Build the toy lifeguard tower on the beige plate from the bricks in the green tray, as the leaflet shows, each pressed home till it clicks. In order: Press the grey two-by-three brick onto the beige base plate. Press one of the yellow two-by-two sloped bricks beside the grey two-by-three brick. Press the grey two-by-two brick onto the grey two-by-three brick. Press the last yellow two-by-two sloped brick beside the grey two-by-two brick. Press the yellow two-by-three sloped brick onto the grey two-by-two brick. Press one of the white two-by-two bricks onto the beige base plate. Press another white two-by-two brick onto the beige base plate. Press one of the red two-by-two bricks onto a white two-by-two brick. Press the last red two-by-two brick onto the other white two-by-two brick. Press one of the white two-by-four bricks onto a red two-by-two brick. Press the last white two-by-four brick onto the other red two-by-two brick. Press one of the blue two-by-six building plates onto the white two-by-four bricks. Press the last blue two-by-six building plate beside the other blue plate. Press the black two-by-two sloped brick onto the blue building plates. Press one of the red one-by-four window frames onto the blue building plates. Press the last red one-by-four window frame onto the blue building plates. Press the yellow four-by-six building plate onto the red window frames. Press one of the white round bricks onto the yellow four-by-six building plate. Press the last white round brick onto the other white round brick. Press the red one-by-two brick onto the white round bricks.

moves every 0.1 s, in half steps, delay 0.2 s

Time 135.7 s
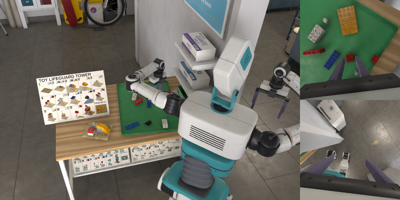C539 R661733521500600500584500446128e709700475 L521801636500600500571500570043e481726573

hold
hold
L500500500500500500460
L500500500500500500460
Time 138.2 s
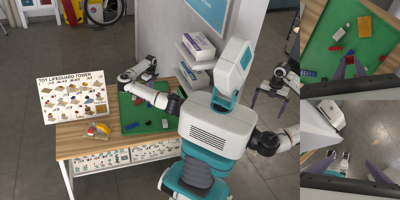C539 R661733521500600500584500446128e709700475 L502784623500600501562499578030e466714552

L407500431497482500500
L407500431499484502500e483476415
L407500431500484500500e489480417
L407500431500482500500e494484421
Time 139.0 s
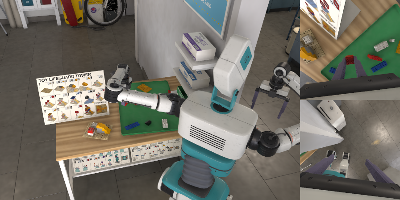C539 R661733521500600500584500446128e709700475 L460783592500600500539500592030e460703516

L407500431499482502500e507500450
L407500431499484502500e506502458
L408502432499484502500e506504465
L411508435499484502500e503510475
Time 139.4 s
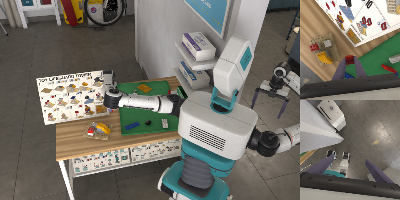C539 R661733521500600500584500446128e709700475 L440783577501600500527500596030e461703505

L424524444499486502500
L442538457499490502500
L465544477499494502500
L484542491
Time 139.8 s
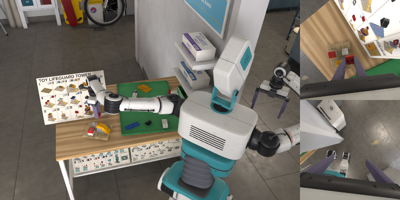C539 R661733521500600500584500446128e709700475 L422787563501600500516500599030e461707501

L496530499
L500516500
hold
hold
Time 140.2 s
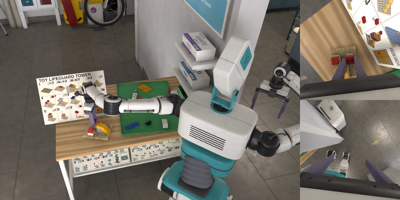C539 R661733521500600500584500446128e709700475 L419795561500600499514501599030e461709502

hold
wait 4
L500504500
L500508500
L500508500502502501500
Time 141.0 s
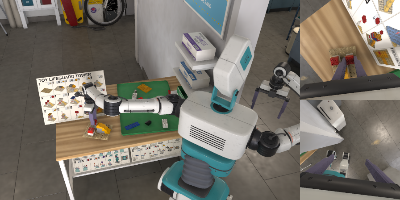C539 R661733521500600500584500446128e709700475 L419795561500600499514501599030e461709502

L500506500
L500504500500500500500
hold
L503502500
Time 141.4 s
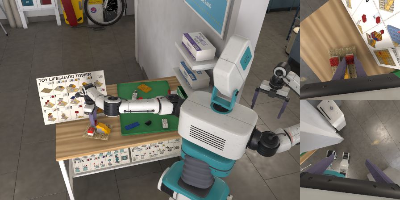C539 R661733521500600500584500446128e709700475 L419797561500600500515500599030e461710502

L501502498
L500502497
hold
L498504499
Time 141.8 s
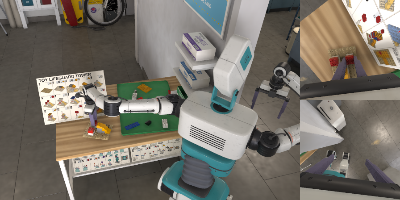C539 R661733521500600500584500446128e709700475 L419797561500600500515500599030e461710502

L498506499
L500516500
L500526500
L500526500
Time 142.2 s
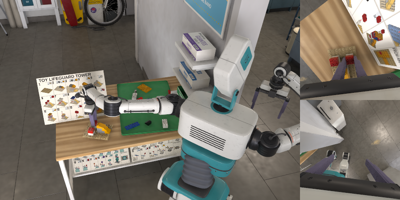C539 R661733521500600500584500446128e709700475 L419798561500600500515500599030e461710502

hold
L500514500e500510497
L500504500
L500502500
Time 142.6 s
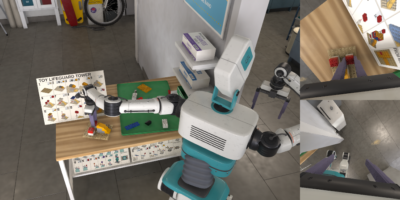C539 R661733521500600500584500446128e709700475 L419798561500600500515500599030e461711502

hold
hold
L500502500500500500514
L500502500500500500509
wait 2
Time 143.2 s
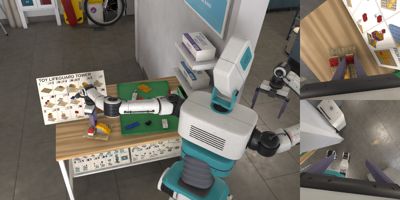C539 R661733521500600500584500446128e709700475 L419798561500600500515500599030e461711501

hold
hold
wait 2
L500490500
L500478500
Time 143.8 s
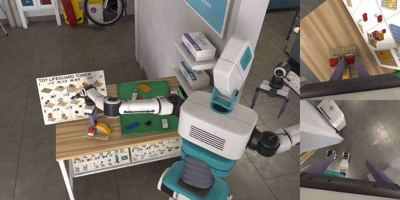C539 R661733521500600500584500446128e709700475 L419798561500600500515500599039e461711501

L502456501
L506442505500504500500
L524450518498514499500
L545468533500524497503e500490507
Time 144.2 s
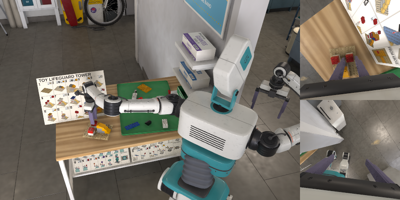C539 R661733521500600500584500446128e709700475 L420789561500600500516500599039e461706501

L568486553500538497500e497498515
L585498567498548496500e493500532
L589502578496550495500e490504550
L587500581498552496500
